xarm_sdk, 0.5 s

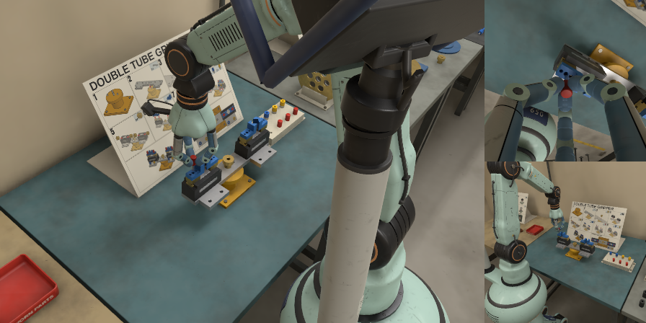R 363 6 183, -2 0 -100, -4 -100 0, 8, tips 0 -10 146, 11 6 146, -12 6 146. Base. Camera -126 570 889, 39 -61 -69, -79 -60 8
arm.set_servo_cartesian([363.2, 5.6, 183.4, 179.9, 1.0, -2.1])
arm.set_gripper_position(46)
arm.move_thumb(0.0, -10.0, 145.9)
arm.move_index(10.6, 6.3, 146.2)
arm.move_middle(-11.6, 6.3, 146.2)
base.move(0.0, 0.0, 0.0)

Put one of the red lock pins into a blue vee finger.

arm.set_servo_cartesian([363.4, 5.5, 173.4, 179.7, 0.3, -3.9])
arm.set_gripper_position(0)
arm.move_thumb(0.0, 4.9, 137.9)
arm.move_index(-11.2, -4.6, 131.7)
arm.move_middle(10.0, -5.5, 132.5)
base.move(-0.2, 0.3, 0.0)
